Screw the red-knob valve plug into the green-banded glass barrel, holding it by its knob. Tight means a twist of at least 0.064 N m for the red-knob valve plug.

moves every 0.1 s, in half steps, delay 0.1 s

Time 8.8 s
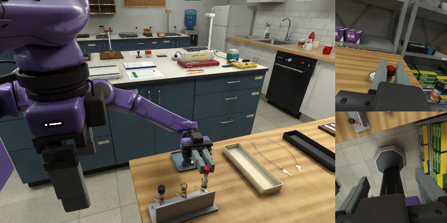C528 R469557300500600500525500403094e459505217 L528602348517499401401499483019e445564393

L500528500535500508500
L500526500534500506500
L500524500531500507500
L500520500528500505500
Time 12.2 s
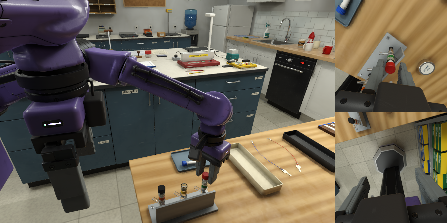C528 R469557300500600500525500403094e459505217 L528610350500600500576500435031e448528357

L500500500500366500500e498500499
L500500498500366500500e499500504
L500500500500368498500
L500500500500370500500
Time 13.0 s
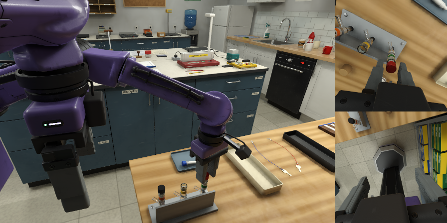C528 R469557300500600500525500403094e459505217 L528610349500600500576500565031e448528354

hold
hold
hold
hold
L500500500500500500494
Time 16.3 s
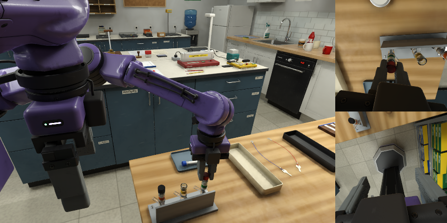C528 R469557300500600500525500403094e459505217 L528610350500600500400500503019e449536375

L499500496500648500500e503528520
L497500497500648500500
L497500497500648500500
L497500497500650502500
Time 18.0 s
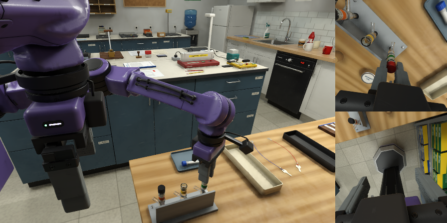C528 R469557300500600500525500403094e459505217 L528610350500600500562500579019e450546381

L498500500500464500500
L500500500500432502500
L500502500500396502500
L500500498500370500500e500484492
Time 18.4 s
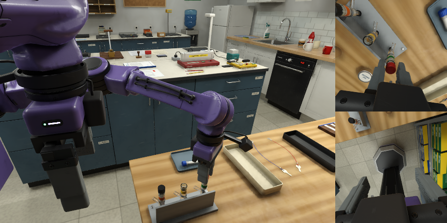C528 R469557300500600500525500403094e459505217 L527611350500600500543500590026e450544380

L500500500500356500500
L498500500500350500500
L500500502500348500500
L500502500500346500500
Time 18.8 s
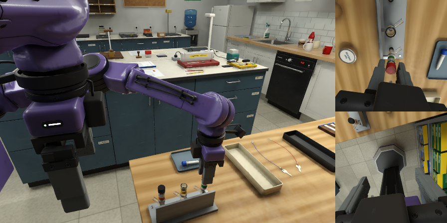C528 R469557300500600500525500403094e459505217 L527611350500600500478500597026e450542379

L500500500500346500500e499480488
L500500500500346500500
L500498500500348500500
L498500500500348500500
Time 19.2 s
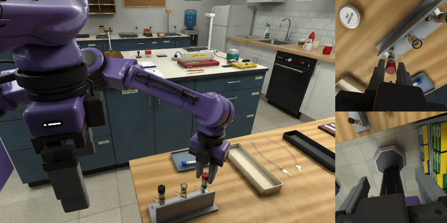C528 R469557300500600500525500403094e459505217 L528611350500600500408500538026e450538376

L500500500500348500500
L500500500500348500500
L500498500500346500500e499482478
L500498500500346500500
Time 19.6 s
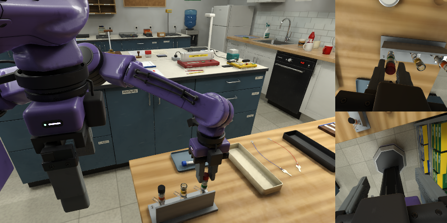C528 R469557300500600500525500403094e459505217 L527611350500600500406500467026e449535373

L500498500500346500500
L500500500500348500500
L500500500500348500500
L500500500500348500500
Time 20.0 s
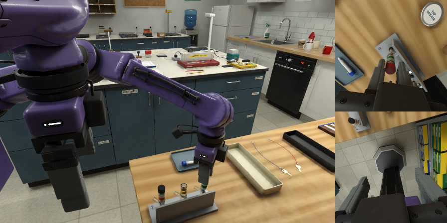C528 R469557300500600500525500403094e459505217 L527611350500600500472500404026e449531368

L500500500500346500500e499490478
L500498502500354500500
L500498502500394500500
L498500500500440500500
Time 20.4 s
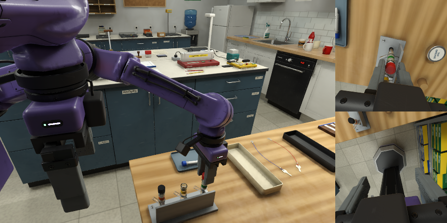C528 R469557300500600500525500403094e459505217 L528611350500600500552500414026e449530364

hold
hold
L500500500
hold
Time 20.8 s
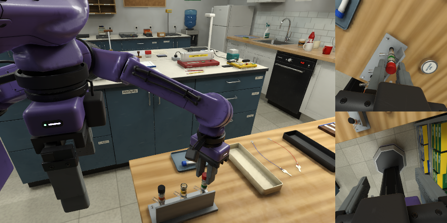C528 R469557300500600500525500403094e459505217 L527611350500600500566500425026e449530364

L500500500500500500494
L500500500
L500500500500500500494
hold
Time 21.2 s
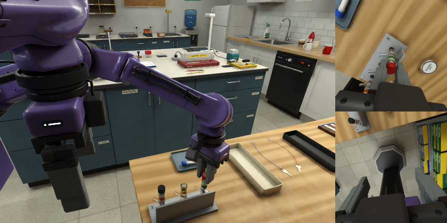C528 R469557300500600500525500403094e459505217 L527611350500600500566500425019e449530364

L500500500500500500494
hold
L500500500500524500500
L500500502500568500500
L502500501500608500500
L502500501500632500500
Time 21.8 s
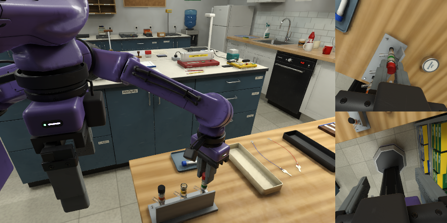C528 R469557300500600500525500403094e459505217 L527611350500600500556500417019e449530364

L502500501500642500500
L502500501500646500500
L502500500500648500500
L502500500500648500500e502520531
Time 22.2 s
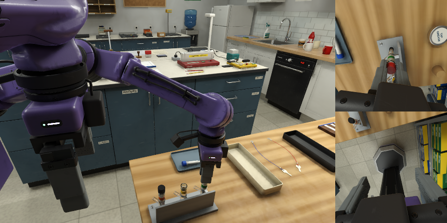C528 R469557300500600500525500403094e459505217 L527611350500600500475500403019e449532369

L502500500500648500500
L502500500500646500500
L502500500500646500500
L502500500500648500500
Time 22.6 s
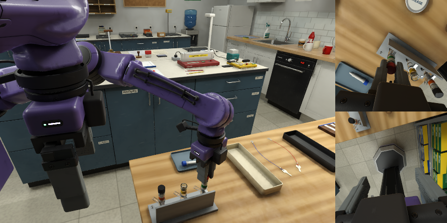C528 R469557300500600500525500403094e459505217 L527611350500600500413500451019e449535373

L502500500500648500500
L500500500500648500500
L500500500500648500500e501524522
L500500500500648500500
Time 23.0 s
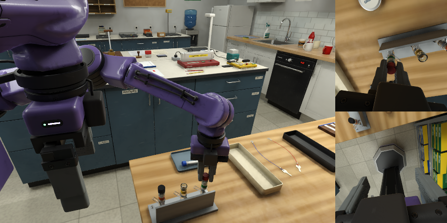C528 R469557300500600500525500403094e459505217 L528611350500600500405500530019e450538376

L500500500500648500500
L500500500500646500500
L500500500500646500500
L500500500500646500500
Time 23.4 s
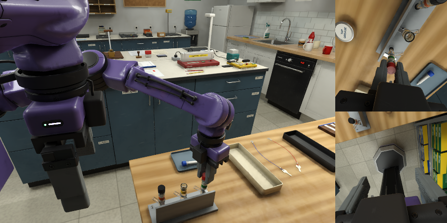C528 R469557300500600500525500403094e459505217 L528611350500600500456500590019e450542379

L500500500500648500500e503528512
L500500500500648500500
L500500500500624500500
L500500500500580500500
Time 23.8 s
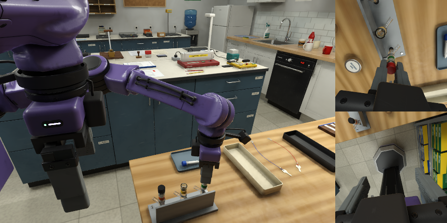C528 R469557300500600500525500403094e459505217 L528611350500600500525500597019e450545380

hold
hold
hold
hold
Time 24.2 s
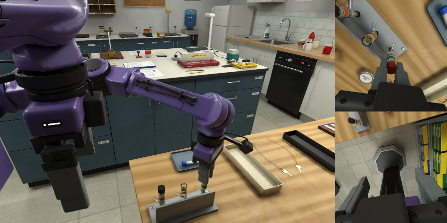C528 R469557300500600500525500403094e459505217 L528611350500600500557500582019e450546381

L500500500500500500510
L500500500500494500507
L500500500500466500500
L500500500500432500500
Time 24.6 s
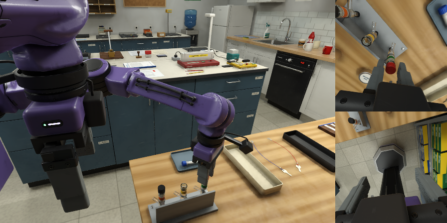C528 R469557300500600500525500403094e459505217 L528611350500600500557500582028e450546381

L500500500500396500500
L500502500500370500500e500484492
L500502500500356500500
L500502500500350500500
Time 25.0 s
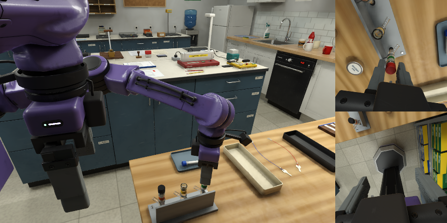C528 R469557300500600500525500403094e459505217 L528612350500600500503500600026e450543379

L500502500500348500500
L500500500500346500500e500480485
L498500500500346500500
L500500500500346500500
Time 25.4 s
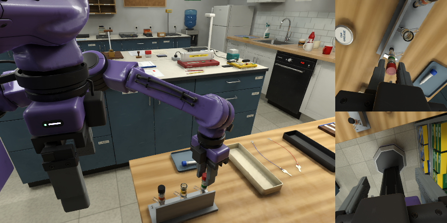C528 R469557300500600500525500403094e459505217 L528612350500600500436500577026e450540377

L500500500500348500500
L500500500500348500500
L500498502500348500500e501484481
L498500500500346500500
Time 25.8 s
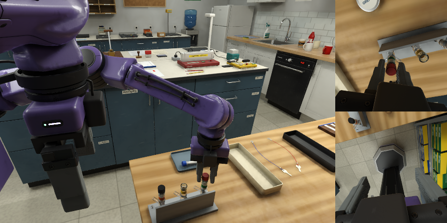C528 R469557300500600500525500403094e459505217 L528612350500600500400500503026e450537374

L500498502500346500500
L500500500500346500500
L500500500498348500500
L500498500500348500500
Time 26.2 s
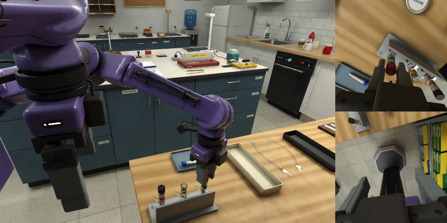C528 R469557300500600500525500403094e459505217 L528612350500600500432500427026e449534371

L498498500500348500500e499486478
L500498500500346500500
L500500500500346500500
L500500500500354500500
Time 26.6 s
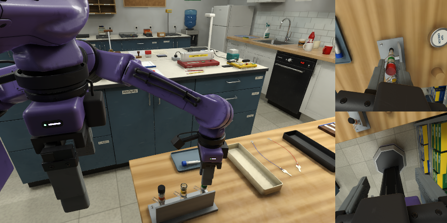C528 R469557300500600500525500403094e459505217 L528612350500600500509500400026e449532367

L500500500500394500500
L500498500
hold
L500500500500492500500
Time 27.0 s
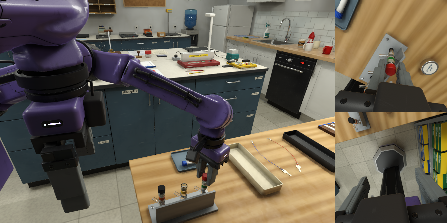C528 R469557300500600500525500403094e459505217 L528612350500600500567500426026e449531363

hold
L500500500
hold
L500500500500500500494
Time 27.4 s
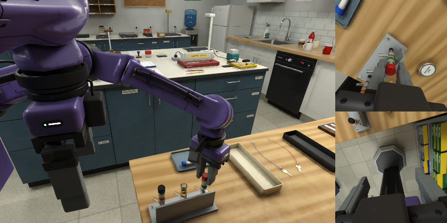C528 R469557300500600500525500403094e459505217 L528612350500600500570500428026e449531363

hold
L500500500500500500494
hold
L500500500500502500494
hold
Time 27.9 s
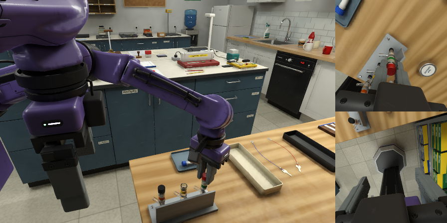C528 R469557300500600500525500403094e459505217 L528612350500600500570500428019e449531363

L500500500500524500500
L500500500500566500500
L500500500500608500500
L500500500500634500500
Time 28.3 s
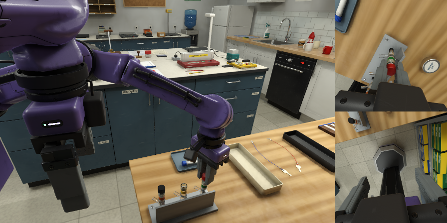C528 R469557300500600500525500403094e459505217 L528612350500600500555500416019e449531364

L500500500500644500500e502514532
L500500500500646500500
L500500500500646500500
L500500500500646500500
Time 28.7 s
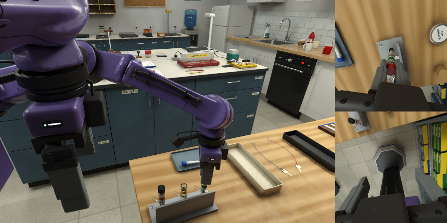C528 R469557300500600500525500403094e459505217 L528612350500600500480500402019e449532368

L500500500500648500500
L500500502500648500500
L500500502500648500500
L500500502500648500500
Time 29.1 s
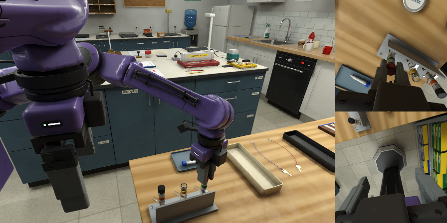C528 R469557300500600500525500403094e459505217 L528612350500600500410500456019e450535372

L500500502500646500500e502524524
L500500502500646500500
L500500502500646500500
L500500502500648500500
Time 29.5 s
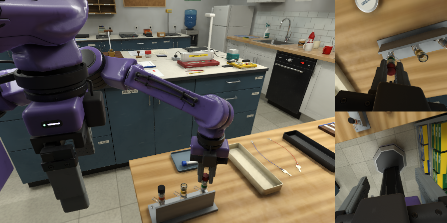C528 R469557300500600500525500403094e459505217 L527612350500600500406500535019e450539376

L502500501500648500500
L502500501500648500500
L502500501500648500500e500526515
L502500501500648500500
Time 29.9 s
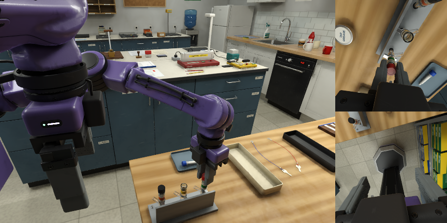C528 R469557300500600500525500403094e459505217 L527612350500600500461500592019e450542378

L502500501500646500500
L502500501500646500500
L502500501500622500500
L502500501500580500500
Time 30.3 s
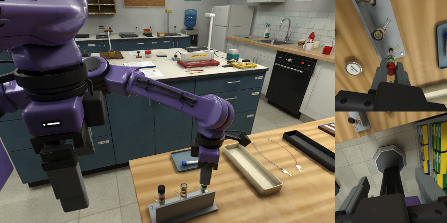C528 R469557300500600500525500403094e459505217 L527612350500600500530500596019e450545380

hold
hold
L502500500
hold
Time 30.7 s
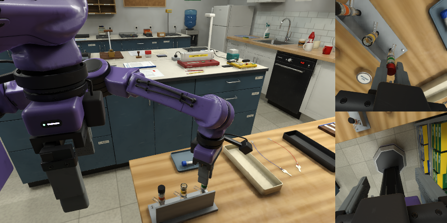C528 R469557300500600500525500403094e459505217 L527612350500600500553500585019e450546380

L502500500500500498510
L502500500500498498507
L502500500500492500500
L500502498500464500500e502504500
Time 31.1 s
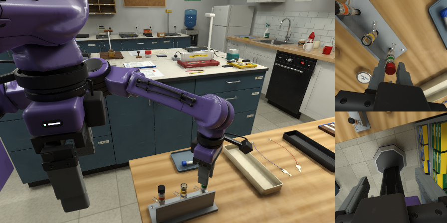C528 R469557300500600500525500403094e459505217 L528612350500600500553500585026e450546380

L500500498500432500500
L500500500500396500500
L500500500500370500500
L500500500500356500500
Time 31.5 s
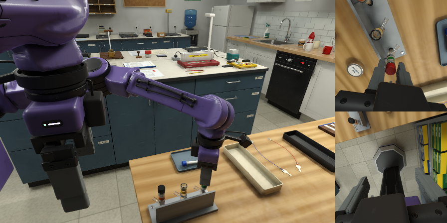C528 R469557300500600500525500403094e459505217 L528613350500600500508500600026e450545379

L500498500500350500500
L500498500500348500500e499480488
L500498500500348500500
L498500500500346500500
